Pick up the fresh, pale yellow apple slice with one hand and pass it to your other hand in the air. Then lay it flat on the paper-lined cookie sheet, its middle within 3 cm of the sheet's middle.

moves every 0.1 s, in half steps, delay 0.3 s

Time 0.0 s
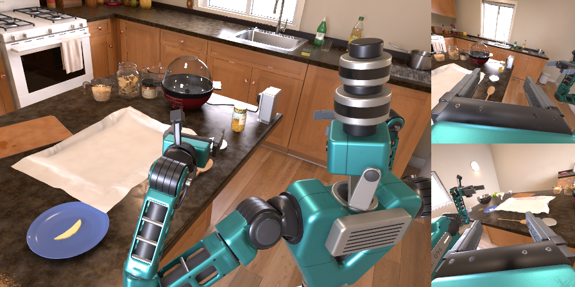C531 R588609468401507491492504600094e657678471 L500599426523507597597501476094e476664349

hold
R500494500 L500494500
R500482500e500482500 L500482500e500482500
R500466500e500466500 L500466500e500466500
R500452500e499454504 L500452500e496452501
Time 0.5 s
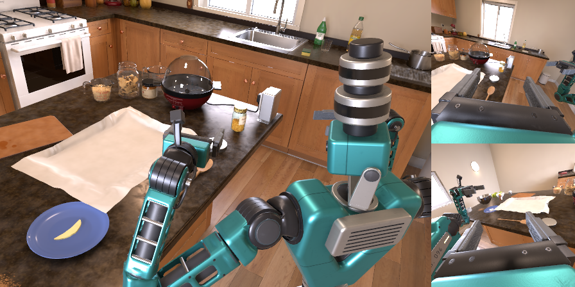C531 R588609468401507491492504600094e657678471 L500599426523507597597501476094e476664349

R500452500e500452506 L500452500e494452502
R500456500e501456502 L500456500e498456501
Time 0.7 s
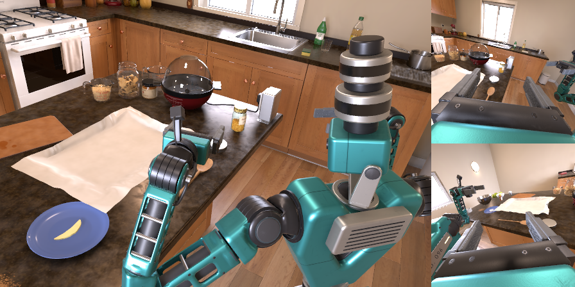C531 R588606468401507491492504600094e657676472 L500596426523507597597501476094e475662349

R500458500e500460500 L500458500e500460500
R500464500e501464496 L500464500e504464499
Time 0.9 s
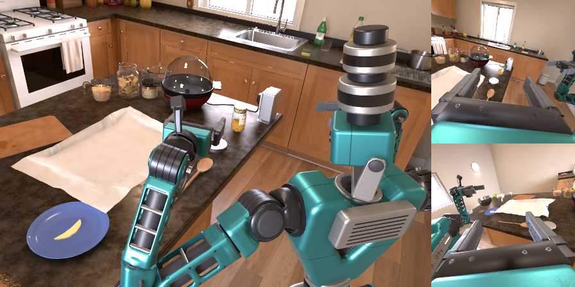C531 R588601468401507491492504600094e657671472 L500591426524507597597501476094e475657349

R500476500e500476489 L500476500e509478497
hold
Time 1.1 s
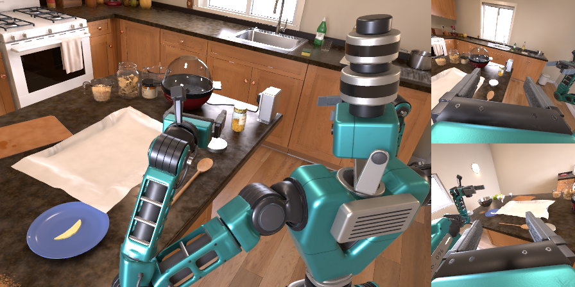C531 R588596468401507491492504600094e657666472 L500586426523507597597501476094e475652349

hold
hold
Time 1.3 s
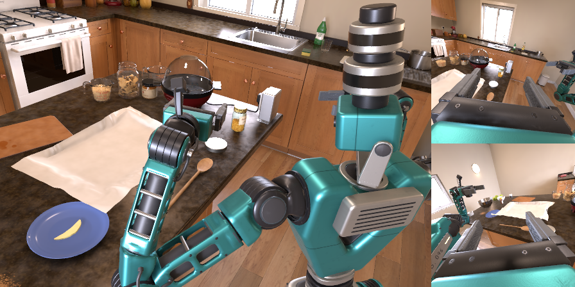C531 R588592468401507491492504600094e657661472 L500582426523507597597501476094e475648349

hold
hold
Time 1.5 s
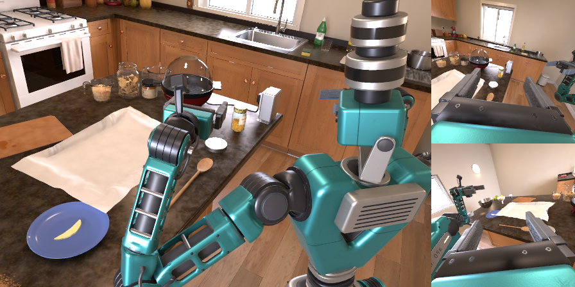C531 R588592468401507491492504600094e657660471 L500582426523507597597501476094e476647349

hold
hold
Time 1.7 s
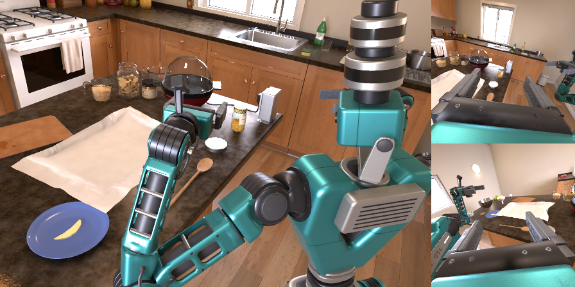C531 R588592468401507491492504600094e657660471 L500582426523507597597501476094e476647349

L499500503500502500500
L498500507498504501500
L499500509499506503500e493496511
L498500511499506503500e491498516
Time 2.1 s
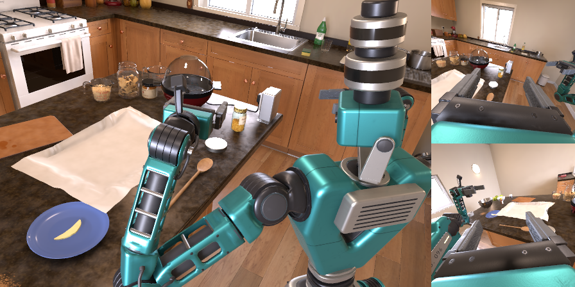C531 R588592468401507491492504600094e657660471 L500582426524507597597501476094e476647349

L496500514499506503500e490496514
L496502518497508503500e488492515
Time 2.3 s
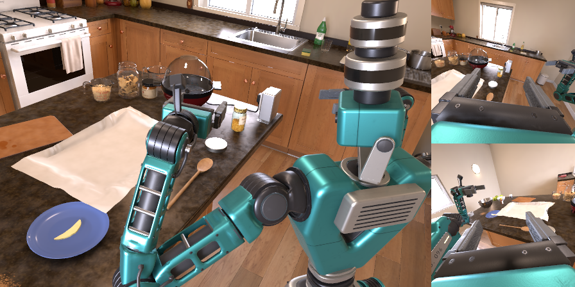C531 R588592468401507491492504600094e657660471 L500582427526508596597501474094e476646349

L497502520497510503500e488490519
L496504525495512504500e486490520
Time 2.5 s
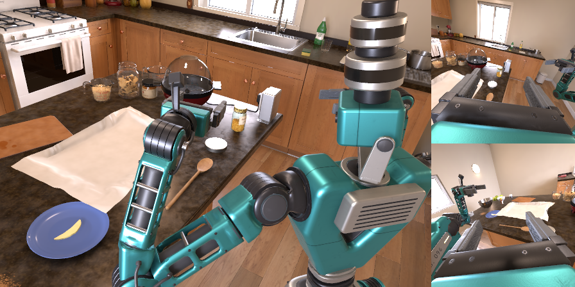C531 R588592468401507491492504600094e657660471 L499582429528509596596502472094e475646351

L495504527496512506500e486486520
L495506529494512506500e484484520
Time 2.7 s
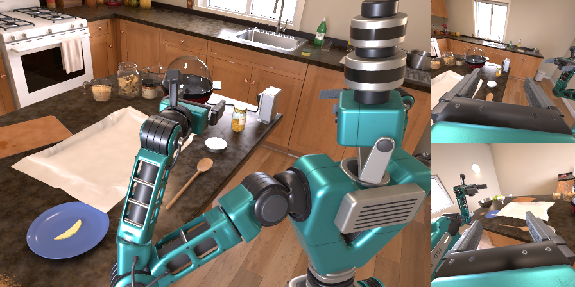C531 R588592468401507491492504600094e657660471 L499582431531510595595503469094e473645352

L495508534494512506500e485484522
L494510538494512508500e483482525
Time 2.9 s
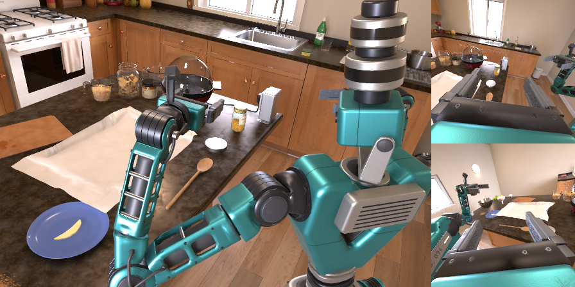C531 R588592468401507491492504600094e657660471 L499583433535512593593504464094e472644354

L495514540493512509500e485480522
L493516541491512510500e485476522
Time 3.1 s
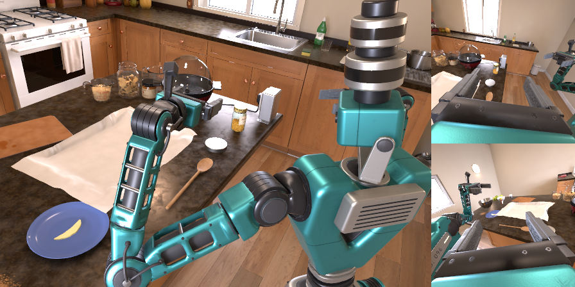C531 R588592468401507491492504600094e657660471 L498583437539516591591505460094e470642357

L491520541489512512500e485474522
L490524544489512512500e485472522
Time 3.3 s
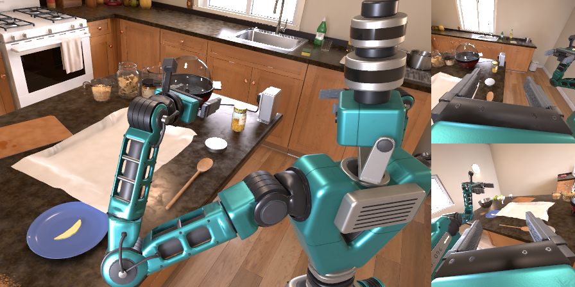C531 R588592468401507491492504600094e657660471 L498585441543519588589507455094e468640359

L488528544488512513500e485470518
L485532543488510513500e487468517
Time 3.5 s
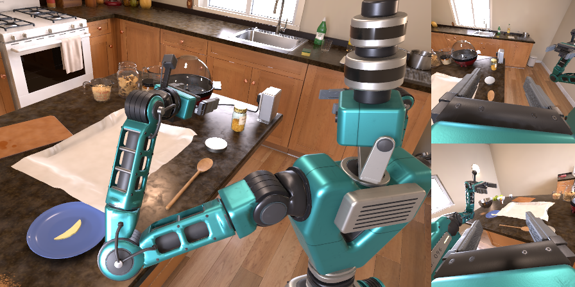C531 R588592468401507491492504600094e657660471 L497587446547524585586509450094e466638362

L481538543486508515500e488468515
L476542540486506515500e491468510
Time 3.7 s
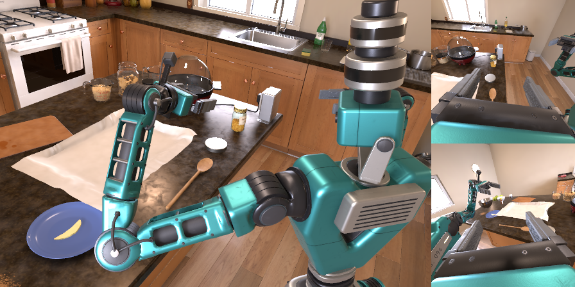C531 R588592468401507491492504600094e657660471 L496589451549530582583511446094e465635364

L471544538484506516500e491466512
L464548532484504516500e493466505
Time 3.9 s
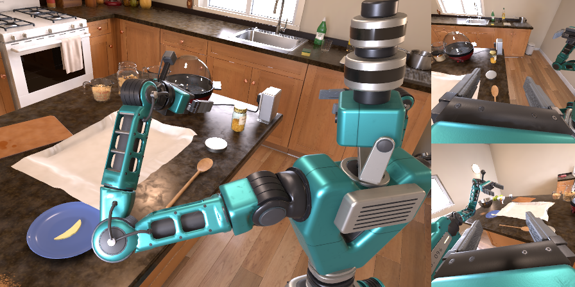C531 R588592468401507491492504600094e657660471 L494593456551537578580512442094e463631366

L456552526484502516500e495468504
L452556521483502517500e496466499
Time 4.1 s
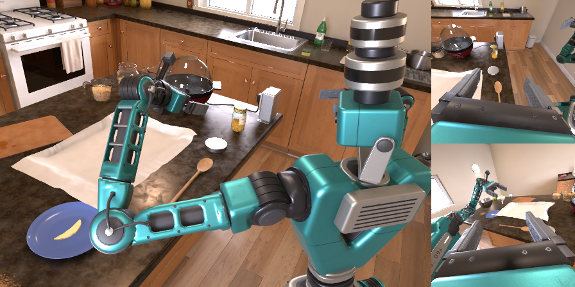C531 R588592468401507491492504600094e657660471 L491598460550544574578513439094e462627367

L445556513483500517500
L438558505483498517500
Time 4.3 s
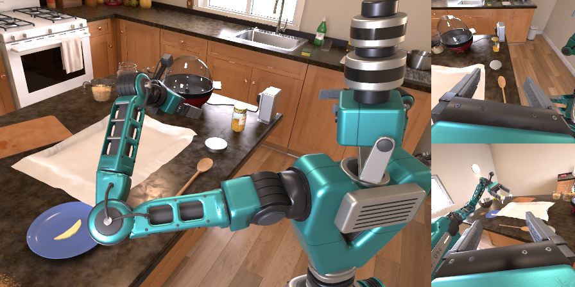C531 R588592468401507491492504600094e657660471 L487604463548552571576515437094e461623368

L432558494482496515500e499472490
L427558485482496515500e502468480
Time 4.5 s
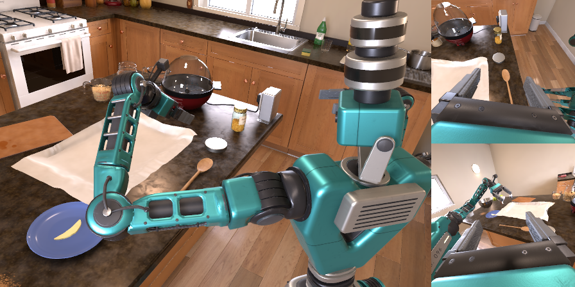C531 R588592468401507491492504600094e657660471 L481610465545559566575515435094e461620368

L424558476482494515500e503468480
L421558468483494512500e503470480
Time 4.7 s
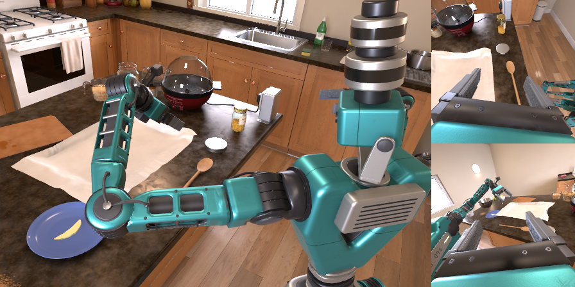C531 R588592468401507491492504600094e657660471 L474616465541566563574515435094e461617368

L420556458482492510500e505470477
Re499500503 L421552449482492510500e507482478
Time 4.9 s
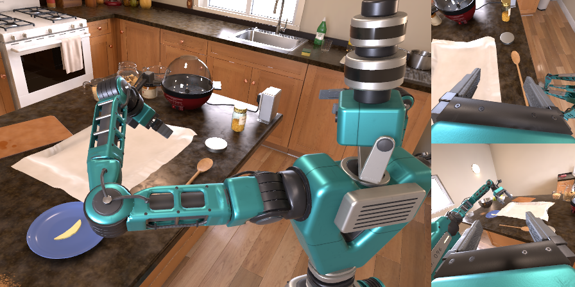C531 R588592468401507491492504600094e657660471 L466623463537572559575515435094e461613366

L423550442484492510500e505486477
L427550437484492508500e507488476
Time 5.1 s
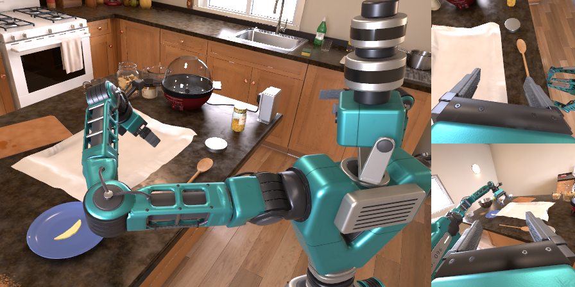C531 R588592468401507491492504600094e657660471 L457629460532578554576514436094e461610364

L431550431483490506500e507492476
L436548427485490505500e508492476
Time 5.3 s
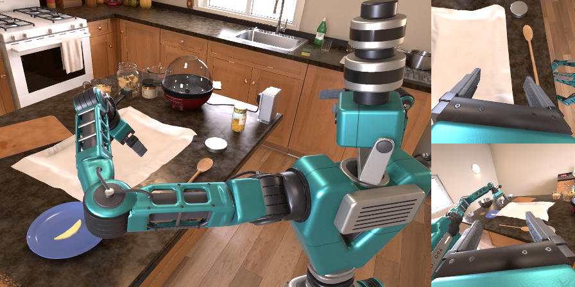C531 R588592468401507491492504600094e657660472 L448634454527582551577513437094e462608361

L442544425487492505500e508492476
L450542424486492503500e507498478
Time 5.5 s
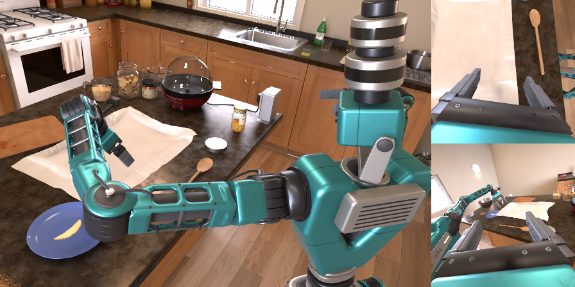C531 R588592468401507491492504600094e657660471 L440640446524585546579511439094e463606358

L455538427488492502500e509496478
L460536429487492500500e510498480
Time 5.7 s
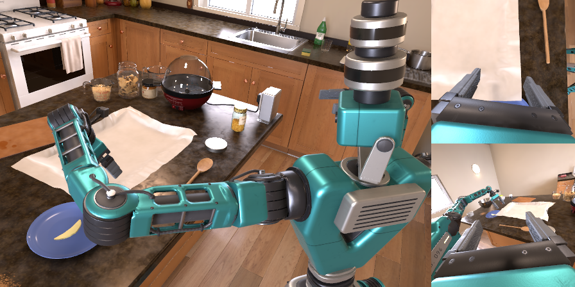C531 R588592468401507491492504600094e657660471 L433645438521588543581509442094e464605356

L468534433489494500500e509500482
L474530437492494501500e507498483
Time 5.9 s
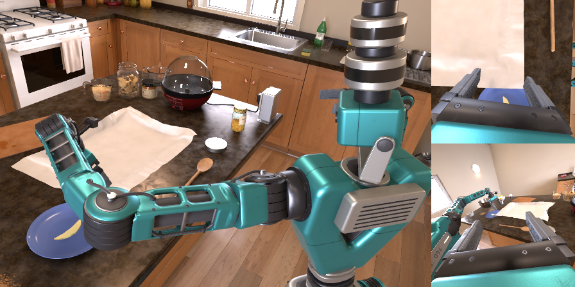C531 R588592468401507491492504600094e657660471 L428649430519590539582507444094e465605353

L478526444492494501500e505502485
L482522449493496498500e506504487
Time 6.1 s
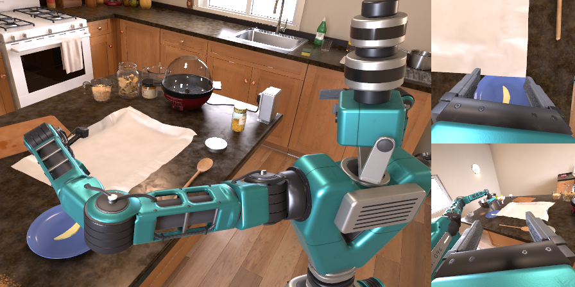C531 R588592468401507491492504600094e657660471 L424653422518592536584505446094e466605351

L487520458495496498500e505502490
L490516465496496499500e505500490
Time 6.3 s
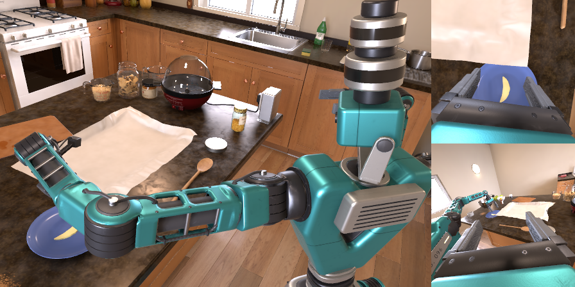C531 R588592468401507491492504600094e657660471 L421656415517593533585503447094e467604349

L493512473e502504493
L496508482497500499500e503498497
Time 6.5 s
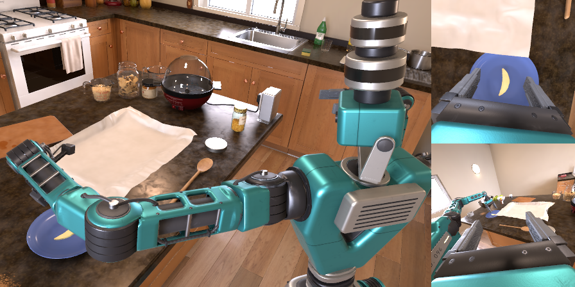C531 R588592468401507491492504600094e657660471 L420659410517593532586501449094e468605347

L499504492497500499500
hold
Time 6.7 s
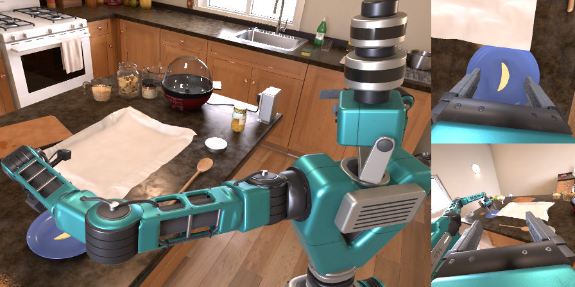C531 R588592468401507491492504600094e657660471 L419660407517594531586501450094e468605346

hold
hold
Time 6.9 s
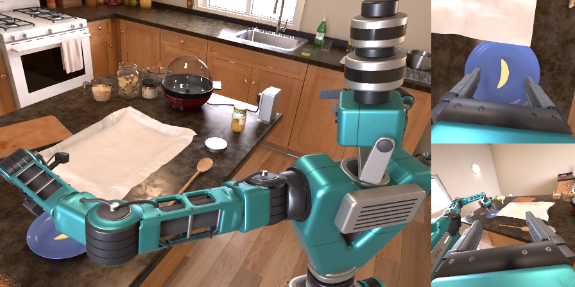C531 R588592468401507491492504600094e657660471 L418661405518594530586500450094e468605346

L501502502500500500460
L503506503500498500460
L506510504500498500460
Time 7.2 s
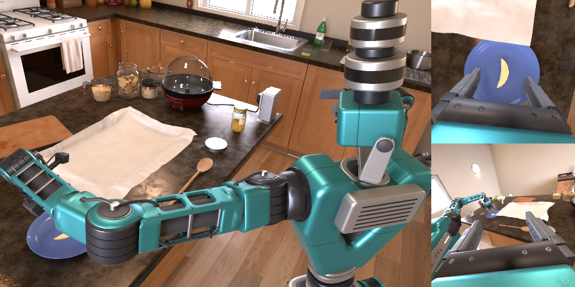C531 R588592468401507491492504600094e657660471 L418661405517594530587500450094e468605346

L509514507500496500460
L512520511500496500460
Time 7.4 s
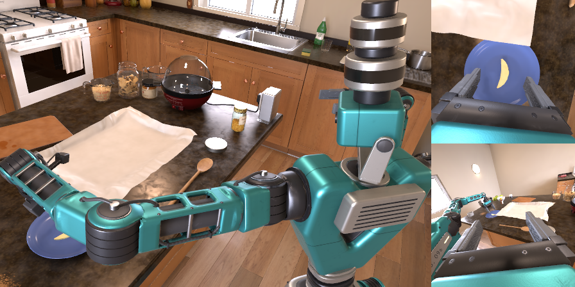C531 R588592468401507491492504600094e657660471 L418661405517594530587500450094e468605346

L512524511500496500460
L509524507500496500500
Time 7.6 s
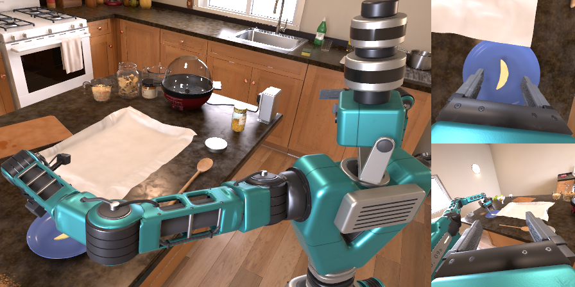C531 R588592468401507491492504600094e657660471 L419663406517594530587500451076e469605346

L506524504
L503520501
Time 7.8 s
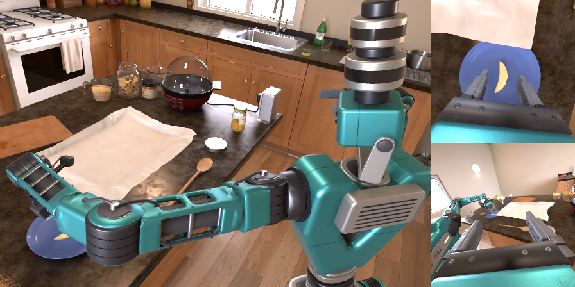C531 R588592468401507491492504600094e657660471 L421665407517594530588500452058e469604345

L500518500
L500514500
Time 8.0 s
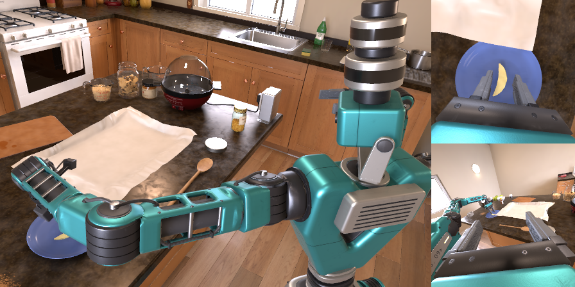C531 R588592468401507491492504600094e657660471 L421668408516594530589500454040e469604345

L500510500
L500508500
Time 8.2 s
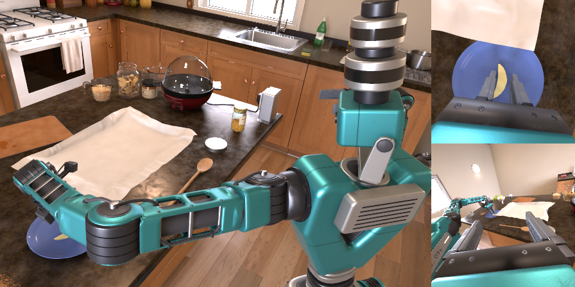C531 R588592468401507491492504600094e657660471 L422670408516594530589500454032e469604345

L500506500
hold
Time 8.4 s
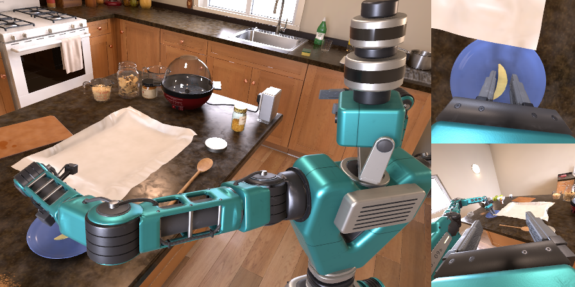C531 R588592468401507491492504600094e657660471 L422671408516594530589500454032e469605346

hold
hold
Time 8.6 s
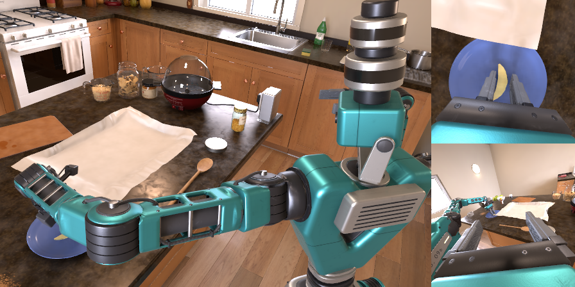C531 R588592468401507491492504600094e657660471 L422672408516594530589500454032e469605346

L500502500
L500504500
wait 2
L500502500
L500502500500500500497
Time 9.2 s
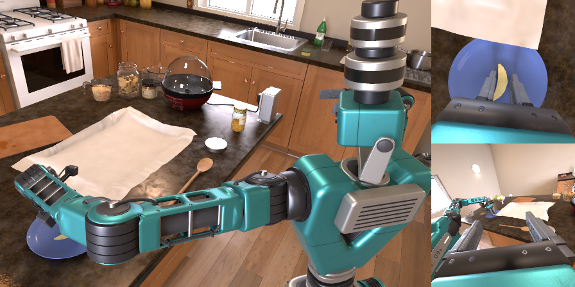C531 R588592468401507491492504600094e657660471 L422673408516594530589500454032e469605346

L500500500
hold
L500500500500500500497
hold
L500500500500500500497
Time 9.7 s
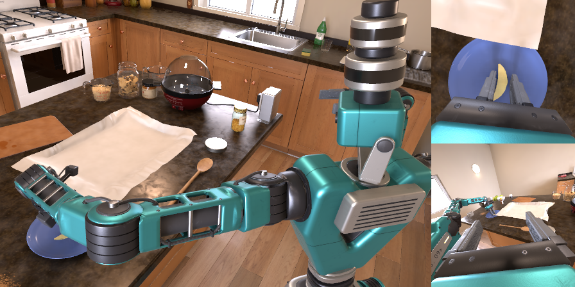C531 R588592468401507491492504600094e657660471 L422673408516594530589500454029e469605346

hold
hold
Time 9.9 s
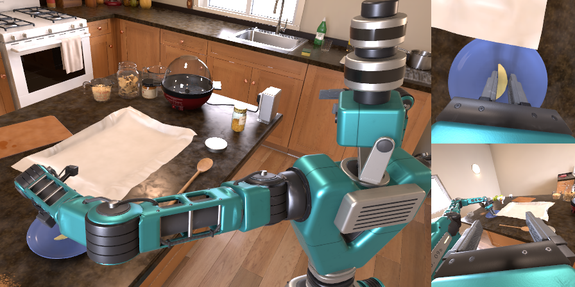C531 R588592468401507491492504600094e657660471 L422673408516594530589500454026e469605346

hold
hold
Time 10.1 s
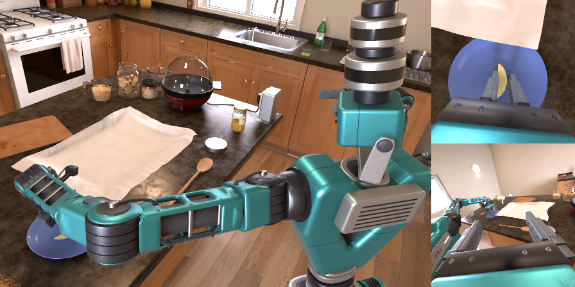C531 R588592468401507491492504600094e657660471 L422673408516594530589500454023e469605346

L500500500500500500497
L500502500500500500496
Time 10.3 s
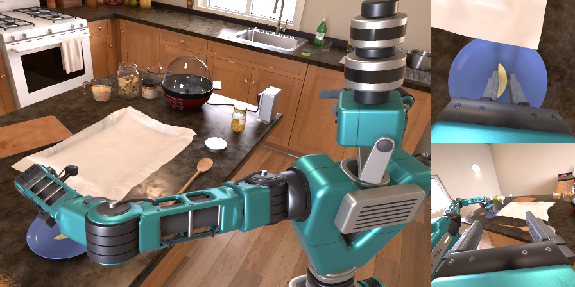C531 R588592468401507491492504600094e657660471 L422673408516594530589500454023e469605346

hold
hold
